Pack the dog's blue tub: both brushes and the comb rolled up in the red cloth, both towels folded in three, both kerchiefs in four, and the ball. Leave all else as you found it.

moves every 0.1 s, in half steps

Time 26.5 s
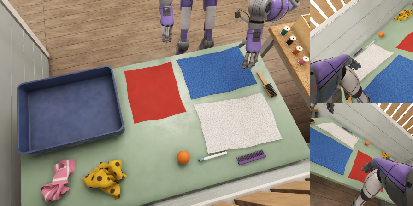C569 R523719439500600500504500400096t515488623i521606624m504606625r487607622e465658512 L610708391500600500496500600096t515512623i521394624m504394625r487393622e667690455

hold
B502499501
B507495502
B514490505
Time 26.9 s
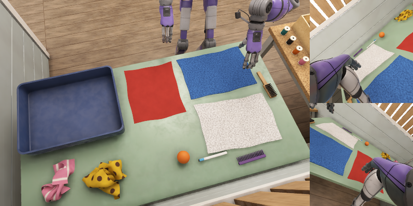C569 R523719438499600500504500400096t515488623i521606624m504606625r487607622e465658511 L610708390500600500496500600096t515512623i521394624m504394625r487393622e667690454

B522485508
B529480510
B535476512
B540473514
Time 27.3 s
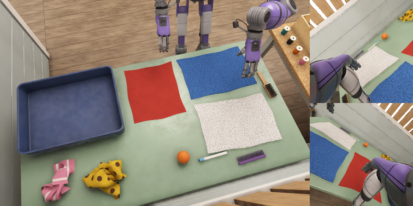C569 R517719421500600500507500400096t515488623i521606624m504606625r487607622e458658495 L606708376500600500493500600096t515512623i521394624m504394625r487393622e661690444

B544470515
B548467516
B551465517
B553465518
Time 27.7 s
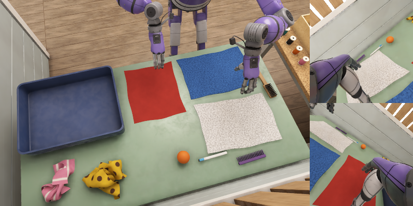C569 R510719396500600500512500401096t515488623i521606624m504606625r487607622e447658468 L601708355500600500488500599096t515512623i521394624m504394625r487393622e653690426

B554464519
B553465519
B551466518
B549467517
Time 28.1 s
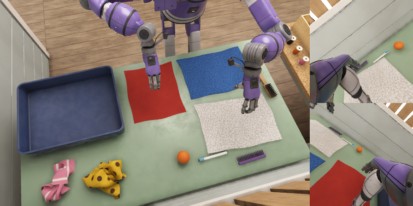C569 R504719367500600500518500402096t515488623i521606624m504606625r487607622e437658435 L597708332500600500482500598096t515512623i521394624m504394625r487393622e645690406

B544470515
B541472514
B536475512
B529480510
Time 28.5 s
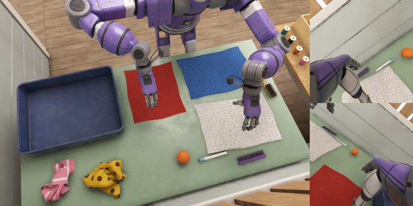C569 R500720346500600500522500402096t515488623i521606624m504606625r487607622e430658410 L594708315500600500478500598096t515512623i521394624m504394625r487393622e639690390

B524484508
B516489506
B510493504
hold
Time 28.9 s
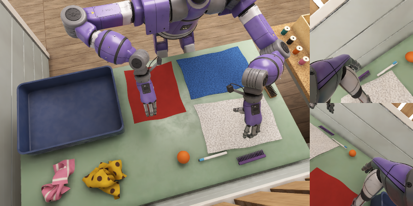C569 R499720338500600500524500403096t515488623i521606624m504606625r487607622e427658399 L594708308500600500476500597096t515512623i521394624m504394625r487393622e637690382

hold
hold
hold
hold
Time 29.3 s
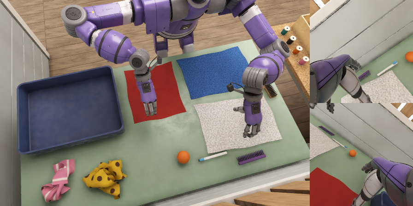C569 R499719339500600500524500403096t515488623i521606624m504606625r487607622e427658399 L594708309500600500477500597096t515512623i521394624m504394625r487393622e637690383

hold
hold
R511500488498500501500t500501501i500499501m500498500r500498500e498596487 L505502497t500499500i500501500m500502500r500502500e500500500
R518500480500500500500t500507501i500493501m500493500r500493500e509672474 L509504492t500493501i500507501m500507500r500507500
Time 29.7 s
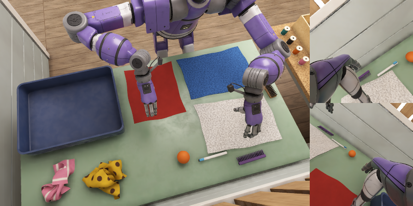C569 R501719337500600499524499403096t515489623i521604625m504605625r487605622e427666398 L594708308500600500477500597096t515511623i521396625m504395625r488395622e637690382

R521502478t500511501i500488501m500488500r500488500e526654468 L508506487t500488501i500512501m500512500r500512500
R518504480t500515501i500486501m500488500r500488500e532600469 L509504489t500485501i500514501m500512500r500512500
R524500479t500513500i500488500m500488500r500488500 L509504492t500487500i500512500m500512500r500512500
R532504469t500512500i500489500m500488500r500488500 L514508485t500495500i500502500m500502500r500506500
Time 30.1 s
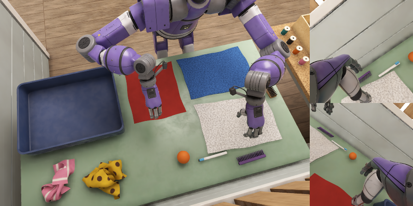C569 R505720332500600500524500403067t515506624i521587626m504589625r488589622e433691391 L596710306500600500477500597068t515494624i521412626m504410625r488410622e637690382

R545506453t500513500i500490500m500488500r500488500 L521514478t501480499i500511500m500507500r500505500
R558506444t500513500i500489500m500488500r500488500 L524518474t500498500i500502500m500504500
R563506440t500510500i500490500m500489500r500489500 L525522473t500487499i500507500m500505500
R565508442500498500500t501509499i500494499m500497499r500494500 L525522473t499508500i500497500m500501500r500501500
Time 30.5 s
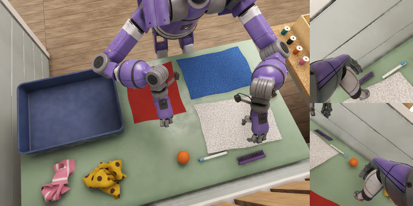C569 R517721320500600501524501403039t515520624i521574626m504574625r488574622e448703376 L602714300500600500477500597052t515483624i521418626m504415625r488413622e637691383

R561510444t500499500i500498500m500499500r500498500 L525524473
R561512444t500501500i500498500m500499500r500499500 L525526473500498500500
R563514443t501515496i500489498m500493499 L527528472t500503500
R562516446t500501500i500499500m500498500 L525530473
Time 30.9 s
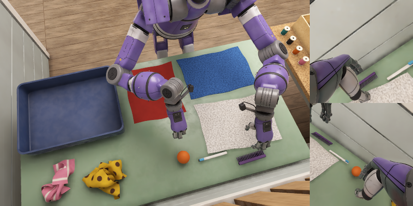C569 R531724307499600501525501403024t516529623i521567624m504571625r488573622e464708366 L607720294500600501476499597062t515492624i521415626m504415625r488414622e636692382

R563516447 L525530473
R563518447t499492502 L525532473497498499500
R563524447 L524534474
R563530450 L524538474
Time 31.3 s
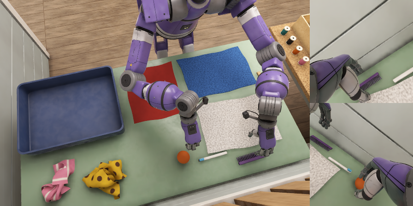C569 R545728296499600501525501403035t515522624i521572625m504572625r488573622e479708359 L613727288500600500475500597062t515492624i521415626m504415625r488414622e634693381

R561534451 L524540474
R561538454 L523542477
R559542455 L521544478500498500500
R560544457 L521546478
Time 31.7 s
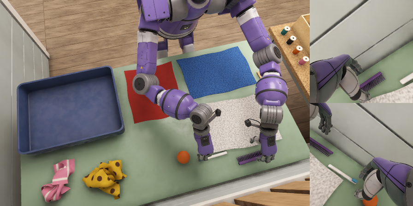C569 R558736286499600501525501403035t515522624i521572625m504572625r488573622e494708355 L618736283500600501474499597062t515492624i521415626m504415625r488414622e630695380

R559546458 L521546478
R545538470 L518536483
R520520487 L509516492
hold
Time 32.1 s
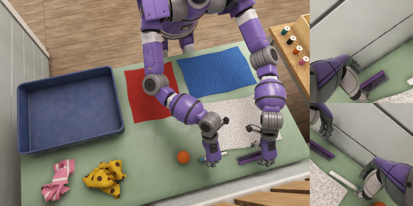C569 R566742281499600501525501403035t515522624i521572625m504572625r488573622e505707354 L621743280500600500474499597062t515492624i521415626m504415625r488414622e626695378

hold
L500500500
L500502500500498500500
L500500500
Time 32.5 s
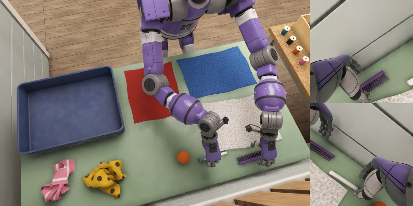C569 R566742281500600500524500403035t515522624i521572625m504572625r488573622e505707354 L620743280500600500473500596062t515492624i521415626m504415625r488414622e626695378

hold
R499512498 L500510500
R499530496 L499530498
R501544494e502508506 L499544498
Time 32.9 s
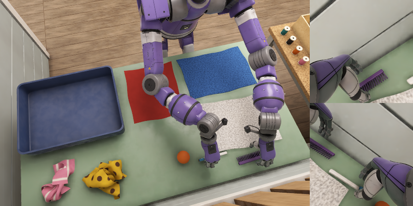C569 R566747280500600500524501403035t515522624i521572625m504572625r488573622e505708355 L620747280500600500473500596062t515492624i521415626m504415625r488414622e625696378

R499544496e501508504 L499544498
R498538497e502510506 L499540498
R500528500e502508506 L500528500
R502518499 L500518500
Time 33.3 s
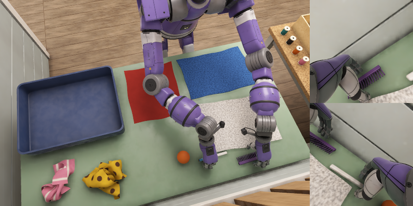C569 R566754280500600500524500403035t515522624i521572625m504572625r488573622e505709356 L620754280500600500473500596062t515492624i521415626m504415625r488414622e622699378

R501516502 L500518500
R500514500 L500514500
L500506500
hold
hold
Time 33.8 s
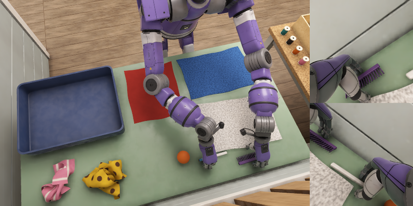C569 R566756280500600500524500403035t515522624i521572625m504572625r488573622e506710356 L620756280500600500473500596062t515492624i521415626m504415625r488414622e621699378

R500504500 L500504500
R500506500 L500506500
L500506500
R500504500500500500500 Lt501500500
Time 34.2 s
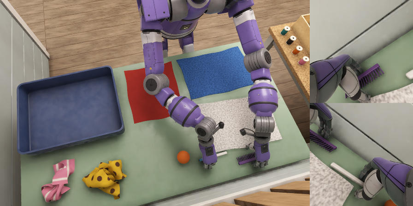C569 R566756280500600500524500403035t515522624i521572625m504572625r488573622e506710356 L620756280500600500474500596063t514492624i521415626m504415625r488414622e621699378

hold
Ri500501500
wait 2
R500502500t500505500i500495500m500495500r500495500 L500502500t501495500i500503500m500505500r500505500
R500500500 L500500500
Rt500505500i500495500m500495500r500495500 Lt500495500i500504500m500505500r500505500
R500500500t500505500i500495500m500495500r500495500 Lt500495500i500504500m500505500r500505500
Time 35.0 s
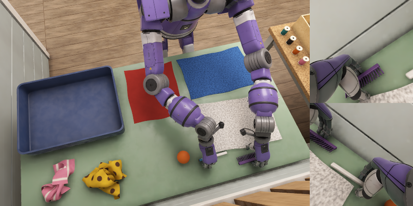C569 R566756280500600500524500403026t515526624i521567625m504568625r488568622e506710356 L620756280500600501473499596055t515489624i521418626m504420625r488419622e621699378

Rt500505500i500495500m500495500r500495500 Lt500495500i500504500m500505500r500505500
Rt500505500i500495500m500495500r500495500 Lt500496500i500505500m500505500r500505500
Rt500505500i500495500m500495500r500495500 Lt500496500i500505500m500505500r500505500
Rt500505500i500495500m500495500r500495500 Lt500496500i500506500m500505500r500505500
